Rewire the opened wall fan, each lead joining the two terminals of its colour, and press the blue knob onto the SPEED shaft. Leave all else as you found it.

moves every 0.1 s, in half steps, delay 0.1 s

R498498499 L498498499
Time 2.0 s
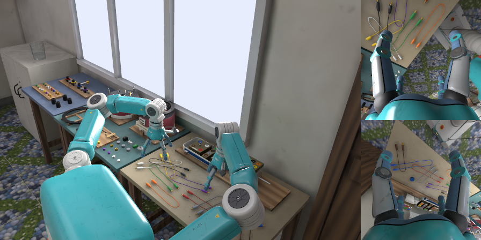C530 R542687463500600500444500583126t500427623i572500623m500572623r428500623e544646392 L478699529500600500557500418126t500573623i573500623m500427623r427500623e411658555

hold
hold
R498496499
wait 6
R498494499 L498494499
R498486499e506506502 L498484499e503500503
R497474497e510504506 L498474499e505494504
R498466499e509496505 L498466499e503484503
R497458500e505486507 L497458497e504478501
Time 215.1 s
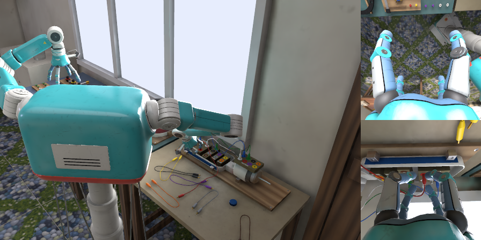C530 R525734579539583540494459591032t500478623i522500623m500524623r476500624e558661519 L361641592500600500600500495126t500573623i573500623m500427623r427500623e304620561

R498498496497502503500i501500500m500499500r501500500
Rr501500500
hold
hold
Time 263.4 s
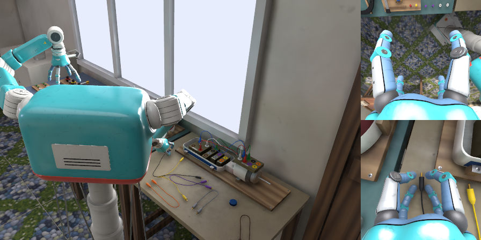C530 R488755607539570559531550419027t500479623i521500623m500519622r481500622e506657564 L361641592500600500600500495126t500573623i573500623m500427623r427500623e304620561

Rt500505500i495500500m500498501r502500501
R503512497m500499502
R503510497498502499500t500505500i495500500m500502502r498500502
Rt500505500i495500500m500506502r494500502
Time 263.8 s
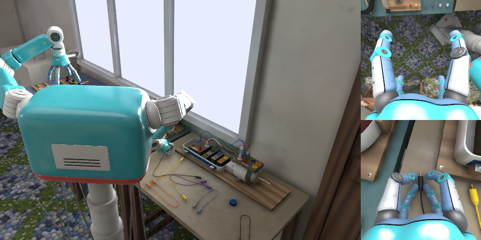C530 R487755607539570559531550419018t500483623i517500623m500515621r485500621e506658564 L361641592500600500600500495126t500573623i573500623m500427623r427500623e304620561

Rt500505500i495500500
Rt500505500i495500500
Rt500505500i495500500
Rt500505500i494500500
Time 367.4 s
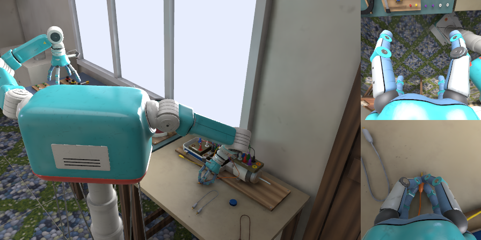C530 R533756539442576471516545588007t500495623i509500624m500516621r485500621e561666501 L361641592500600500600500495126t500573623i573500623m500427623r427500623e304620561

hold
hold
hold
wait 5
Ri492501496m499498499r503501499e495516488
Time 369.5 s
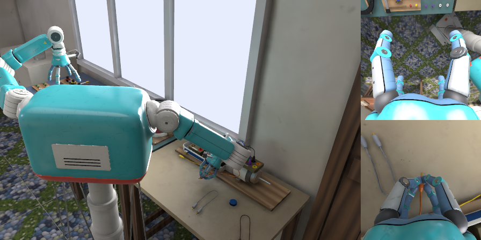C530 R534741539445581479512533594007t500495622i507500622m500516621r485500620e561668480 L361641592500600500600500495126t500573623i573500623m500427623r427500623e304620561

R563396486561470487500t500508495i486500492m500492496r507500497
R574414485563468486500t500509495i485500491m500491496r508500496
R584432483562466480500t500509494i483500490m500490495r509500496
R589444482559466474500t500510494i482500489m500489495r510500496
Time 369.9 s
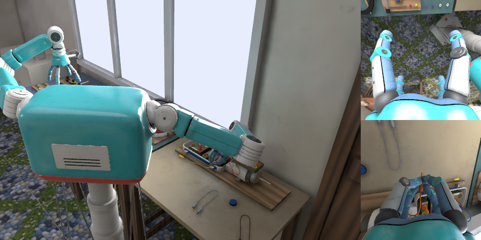C530 R548720537456589506490488599005t500496621i507500622m500515620r487500620e563652462 L361641592500600500600500495126t500573623i573500623m500427623r427500623e304620561

R594452481557466470500i481500488m500488494r511500495
R596456480556464466500t500511493i480500487m500487493r512500494
R602464480552464461500t500512492i478500485m500485492r513500492
R605472480549466455500t500513491i477500484m500484491r514500491
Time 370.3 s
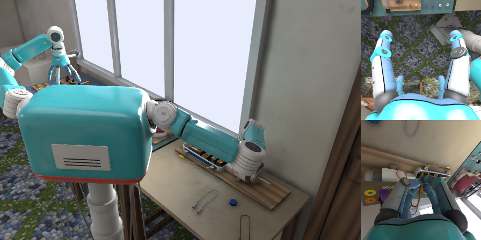C530 R569711533471589535459456580004t500497621i507500623m500515620r487500620e556653447 L361641592500600500600500495126t500573623i573500623m500427623r427500623e304620561

R612488478546468453500t500513491i476500483m500483490r515500490
R616506479542470452500t500514491i475500482m500482490r516500490
R599526499534476458500t500514490i474500481m500481489r517500489
R571540525524482466500t500515490i473500480m500480488r518500489
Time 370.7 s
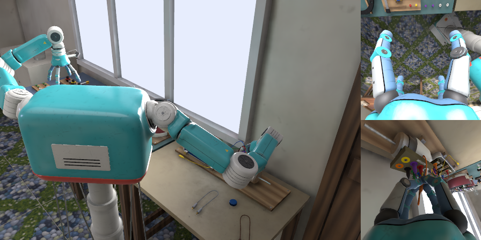C530 R593709530489581558429453552003t500498621i507500623m500515620r487500620e551663445 L361641592500600500600500495126t500573623i573500623m500427623r427500623e304620561

R540540537514490478500t500515489i472500479m500479487r519500488
R512528535506496490500t500516488i471500477m500478486r520500486
R500514521i470500476m500477485r521500486
Rt500517487i470500475m500476484r522500485
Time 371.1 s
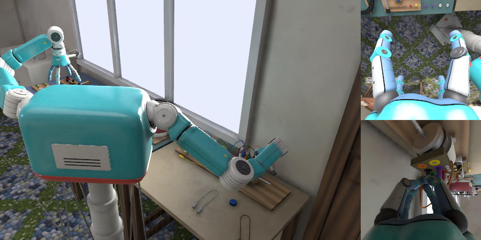C530 R600717537495576565420459542002t500499621i507500623m500515620r487500620e551669452 L361641592500600500600500495126t500573623i573500623m500427623r427500623e304620561

R499498502t500517486i469500473m500475483r523500483
Rt500518485i468500472m500474482r524501482
Ri467500471m500473481r525500481
Rt500518485
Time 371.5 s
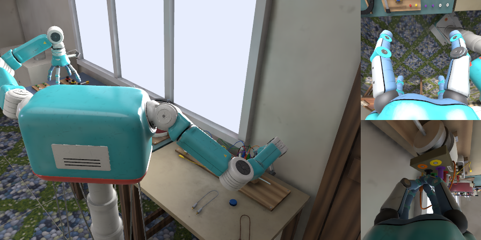C530 R600717538495576565420459543002t500499620i507500623m500515620r488500620e551669452 L361641592500600500600500495126t500573623i573500623m500427623r427500623e304620561

hold
hold
R500504497500496497500
R501510496501494496500
R500512497501494496500
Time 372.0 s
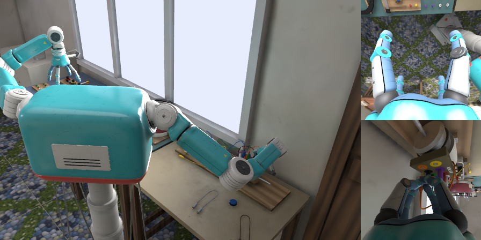C530 R600718537495576565418460541001t500499620i507500623m500515620r488500620e551670452 L361641592500600500600500495126t500573623i573500623m500427623r427500623e304620561

R500512500
R500510500
R500508500
R500506500
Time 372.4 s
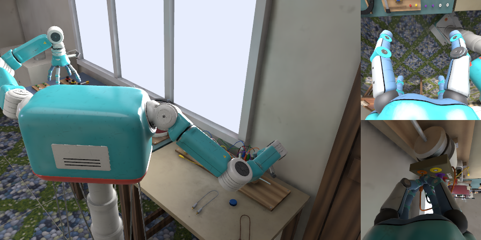C530 R600721537495576565417461539001t500499620i507500623m500515620r488500620e551671453 L361641592500600500600500495126t500573623i573500623m500427623r427500623e304620561

R501506498
R500508497t500521482i464500465m500470476r528500477
R498506499t500523479i462500460m500467472r531500472
Rt500525475i460500454m500464467r534500467
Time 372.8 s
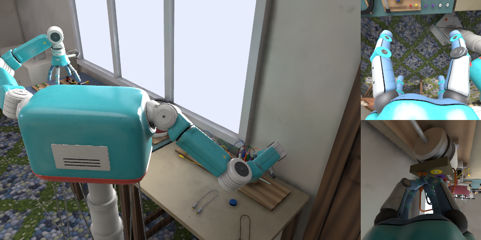C530 R600722537495576565417461539001t500500620i507500623m500515620r488500620e551672453 L361641592500600500600500495126t500573623i573500623m500427623r427500623e304620561

Rr534500468
hold
Rt500525476
hold
R498502499
hold
R498506499
R498510499
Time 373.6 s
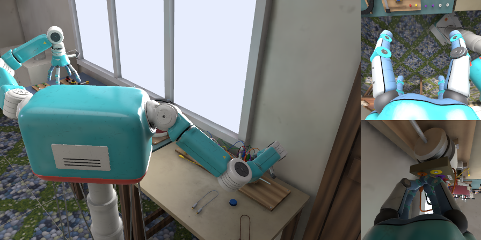C530 R600722537495576565417461539001t500500620i506500622m500515620r488500620e550672453 L361641592500600500600500495126t500573623i573500623m500427623r427500623e304620561

R498518499
R498520499
R498524499i460500455
R498528499
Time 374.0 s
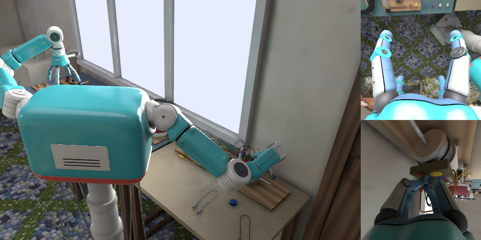C530 R600723537496575566417461539001t500500619i506500622m500515621r488500620e550673454 L361641592501600500600499495126t500573623i573500623m500427623r427500623e304620561

R499526502
R497526500
hold
hold
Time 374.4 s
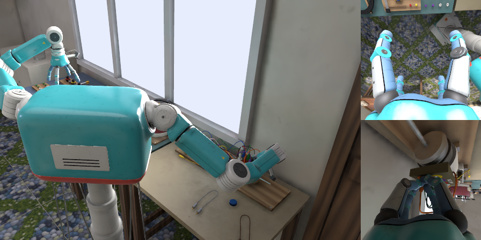C530 R600724537496575566417461539001t500501619i507500622m500515621r488500620e550673454 L360641592501600500600499495126t500573623i573500623m500427623r427500623e304620561

hold
R497514500
R497504500
R497498500
R497494500
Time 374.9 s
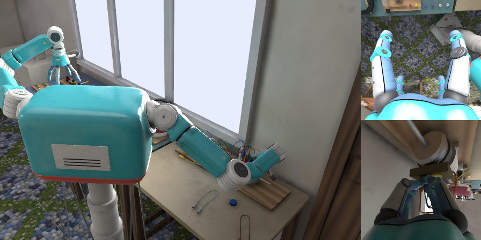C530 R600724537495576565417461539001t500501619i506500622m500515621r488500620e550673453 L361641592500600500600500495126t500573623i573500623m500427623r427500623e304620561

hold
Rt500523477
Rt500515486i468500470m500470478r527500479
R497496500t500497498i490500491m500487494r510500495
Rt500483504i510500500m500502502r495500503
Rt500482505i512500501m500504503r492500504
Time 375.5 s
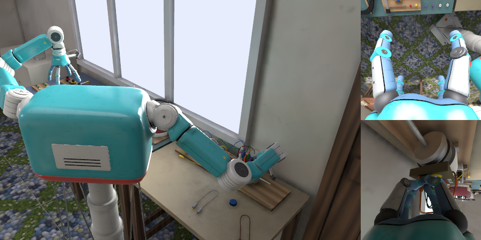C530 R600724537495576565417461540003t500498618i507500622m500515621r488500620e550672453 L361641592500600500600500495126t500573623i573500623m500427623r427500623e304620561

Rm500505503r492500504
Rr492500503
R500500500i505500502r497500501
Rt500499500i506500502m500500499r500500499
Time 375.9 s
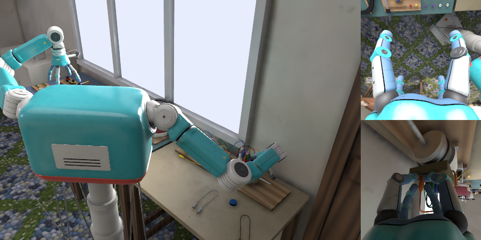C530 R600723537495576565417461539024t500482624i515500622m500520624r480500624e550672453 L361641592500600500600500495126t500573623i573500623m500427623r427500623e304620561

R500498497m500499499r502500499
R501486490i507500502
R500468482500498497500i507500502
R491436474499492492500i503500501
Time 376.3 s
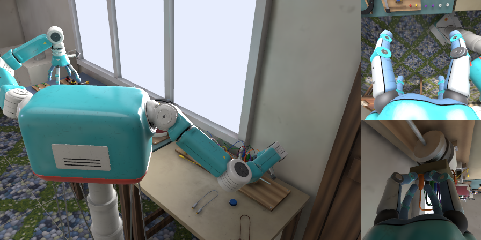C530 R600720535495576565416461539024t500482623i520500623m500519623r481500623e550671451 L361641592500600500600500495126t500573623i573500623m500427623r427500623e304620561

R474412472496484483500i499500500e500446448
R444412491492472472500
R418428519489462464500t500497500i501500500m500503501r497500500
R403452538487454460500m500503500
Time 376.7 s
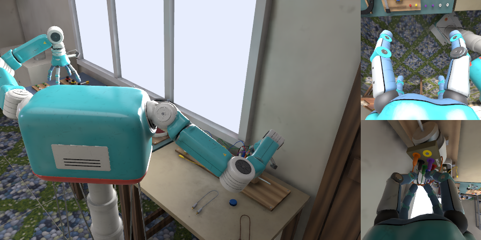C530 R589704534498580560405480524025t500481623i520500624m500519623r481500623e550660441 L361641592500600500600500495126t500573623i573500623m500427623r427500623e304620562

R398470547485450456500i502500500
R398486547484448457500
R403498545484446460500
R407504544483446462500
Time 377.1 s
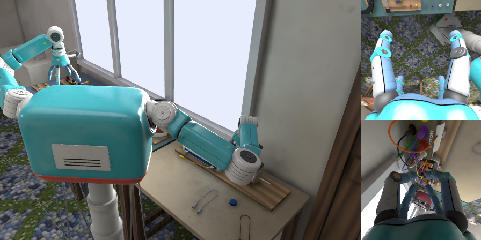C530 R568701543504586550402512486029t500479624i522500624m500522623r478500623e555652445 L361641592500600500600500495126t500573623i573500623m500427623r427500623e304620562

R408508545482444463500
R408512545480444465500
R411518542479444466500
R419524538480448472500
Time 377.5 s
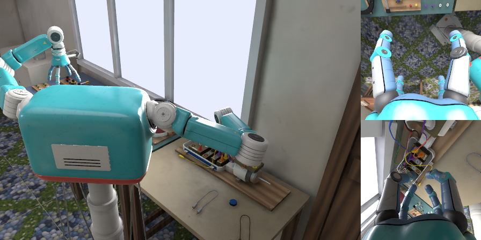C530 R549704553509591540422531446030t500479624i522500624m500522623r478500623e565644463 L361641592500600500600500495126t500573623i573500623m500427623r427500623e304620561

R432530536481452476500e523496607
R441546534481452476500e507544596
R446566532478446476500e492578591
R457586531477444478500e483584581
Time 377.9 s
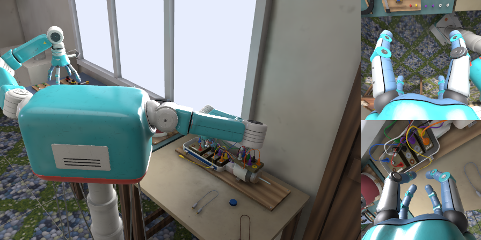C530 R536714560514594530454533417030t500479624i522500624m500522623r478500623e568650484 L361641592500600500600500495126t500573623i573500623m500427623r427500623e304620561

R476602527476444479500e476580564
R493610520477446480500e474568549
R504606514481454486500e474556536
R508588509487468491500
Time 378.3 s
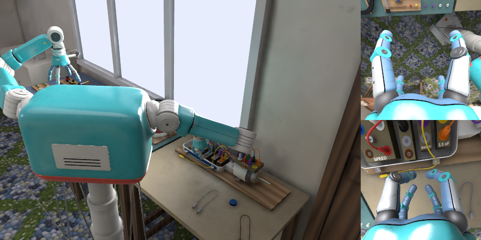C530 R534737565518596520493521403030t500479624i522500624m500522623r478500623e562665496 L361641592500600500600500495126t500573623i573500623m500427623r427500623e304620561

R506560505494484495500
R503532503
R501510498
hold
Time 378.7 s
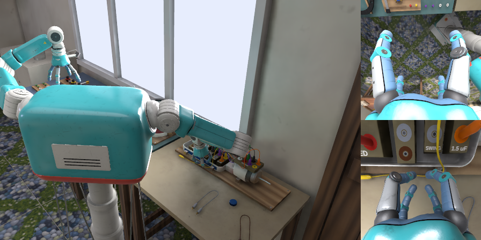C530 R535746566519597518501519402030t500479624i522500624m500522623r478500623e560669498 L361641592500600500600500495126t500573623i573500623m500427623r427500623e304620561

hold
hold
hold
R500510497
R500522497
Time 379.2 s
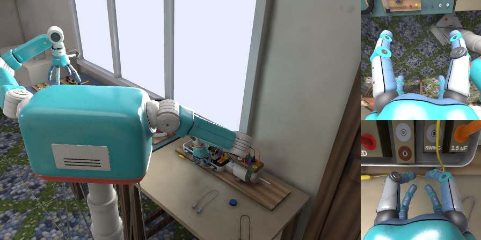C530 R535747566519596519501519402030t500479624i522500624m500522623r478500623e560670498 L361641592500600500600500495126t500573623i573500623m500427623r427500623e304620561

R500528497
R501526498
R501518498
R498510499499500502500
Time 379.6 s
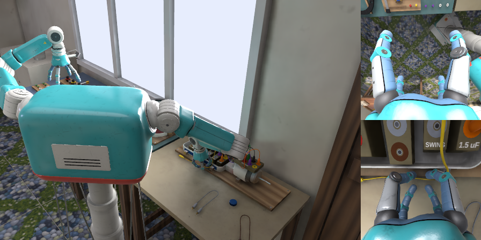C530 R535753565519597518501519402030t500479624i522500624m500522623r478500623e558672498 L361641592500600500600500495126t500573623i573500623m500427623r427500623e304620561

R494504495496500505500
R489500491492500509500
R488498490487500512500
R488500490484500515500
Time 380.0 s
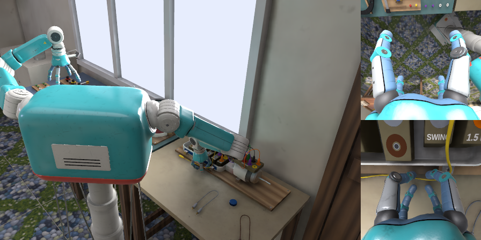C530 R533754564513598513500513401030t500479624i522500624m500522623r478500623e558672499 L361641592500600500600500495126t500573623i573500623m500427623r427500623e304620561

R488506492484500515500
R488510492486500517500
R479508490491500511500
R469502487496498505500
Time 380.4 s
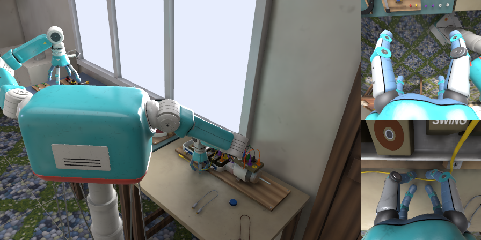C530 R530756562503600503499503400030t500479624i522500624m500522623r478500623e558673501 L361641592500600500600500495126t500573623i573500623m500427623r427500623e304620561

R459500480
R453498478500498500500
R449498477499496502500e487520494
R446498477499494502500
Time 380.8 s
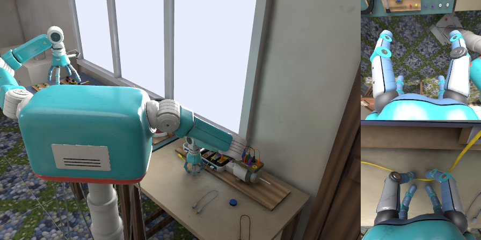C530 R520756558502600502501502400030t500479623i522500624m500522623r478500623e556676500 L361641592500600500600500495126t500573623i573500623m500427623r427500623e304620561

R447498475499496502500
R449498477499496502500
R447498478499496502500i499500499
R447498478499496502500
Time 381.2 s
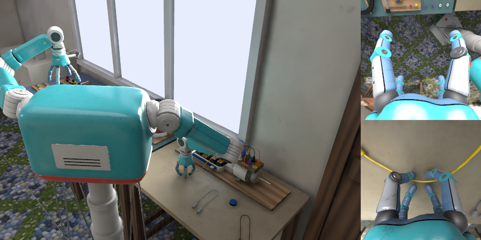C530 R509756553501600501504501400030t500479623i522500623m500522623r478500623e553680500 L361641592500600500600500495126t500573623i573500623m500427623r427500623e304620561

R450498478499496502500
R455498479
R463498484500498500500
R478496492500498500500
